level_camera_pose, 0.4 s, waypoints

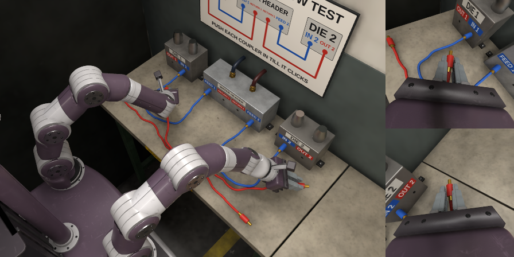R 294 1023 466, 78 62 -5, -7 1 -100, 17. L -141 1021 860, -5 62 78, 100 1 6, 17. Base. Camera 1117, -3 83 56, 100 4 0
R574756367578562495493501400017 L465755465495562578600501506017 B500500500

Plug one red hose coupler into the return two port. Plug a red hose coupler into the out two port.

R577757379567567531541501409000 L500756454534562571590500457000
